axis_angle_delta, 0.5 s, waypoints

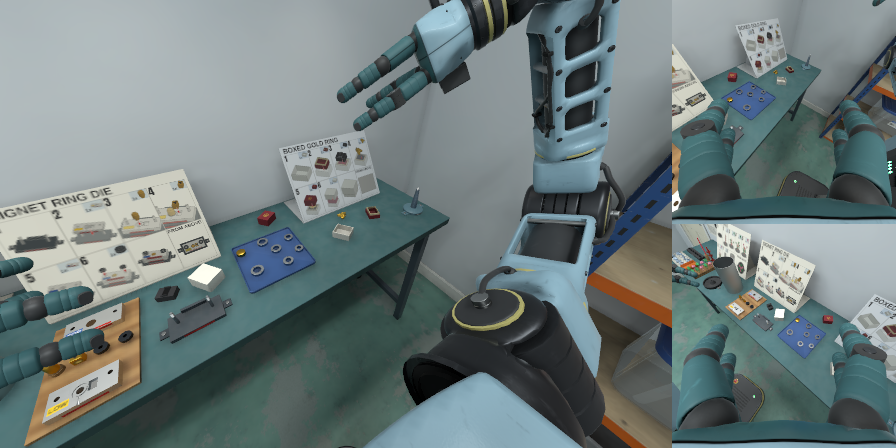R 350 -320 508, 68 47 -56, 57 -82 1, 112, tips 19 -66 131, 19 66 131, -19 66 131, -19 -66 131. L 363 64 391, 32 -86 -39, -89 -41 17, 112, tips 19 66 131, 19 -66 131, -19 -66 131, -19 66 131. Base. Camera 110 -51 564, 58 -53 -62, -67 -74 0

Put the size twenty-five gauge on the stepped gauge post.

right position: 0.6 -0.8 -0.3; rotation: 0.85 0.51 0.11 0.4
left position: 0.6 -0.7 -0.1; rotation: 0.85 0.52 -0.04 0.4
base: 7.4 -9.6 -3.3
